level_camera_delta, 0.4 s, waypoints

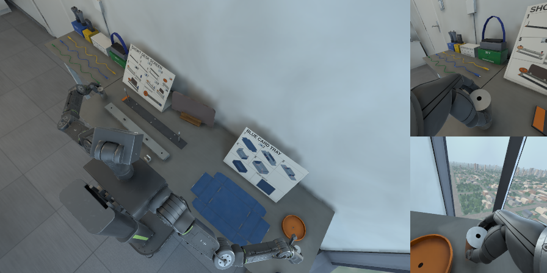R 623 1166 -21, 45 82 35, 61 0 -79, 35, tips 12 12 105, 18 59 105, 4 61 106, -11 55 102, -23 56 91. L -594 1167 953, 53 82 22, 38 0 -92, 36, tips 13 -13 104, 18 -61 105, 4 -63 105, -11 -57 102, -24 -59 92. Base. Camera 1251, 10 87 47, 99 -12 0

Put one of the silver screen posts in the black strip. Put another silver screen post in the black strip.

R450455548500478500485t501520496i499490497m500492497r501499499l500500500 L546427496500501500485t501483497i499511498m500503499r500501501l500500500
